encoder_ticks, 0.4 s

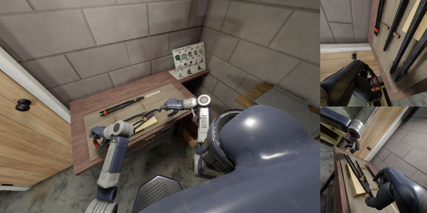R joints 73 11 -33 101 74 -96 -71, 419 -261 134, 33 38 -87, 56 66 50, 32, tips 15 14 125, 15 80 125, 6 44 74, -10 41 66, -21 39 60. L joints -33 19 -7 88 -57 -101 16, 460 145 99, -10 73 -68, -99 -15 -1, 29, tips 16 -14 124, 16 -71 125, 7 -45 63, -10 -43 55, -22 -42 51. Torso joints 652. Base. Camera 99 -40 668, 55 -32 -77, -51 -86 0
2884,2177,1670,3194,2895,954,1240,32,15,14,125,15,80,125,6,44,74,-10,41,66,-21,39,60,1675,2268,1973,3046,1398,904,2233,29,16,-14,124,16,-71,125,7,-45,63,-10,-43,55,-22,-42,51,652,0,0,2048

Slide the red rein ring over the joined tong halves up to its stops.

2884,2177,1670,3194,2895,955,1240,33,15,14,125,15,80,125,6,44,74,-10,41,66,-21,39,60,1661,2236,1960,2959,1384,930,2317,14,16,-32,121,18,-53,121,7,-45,63,-10,-43,55,-22,-42,51,652,0,0,2048
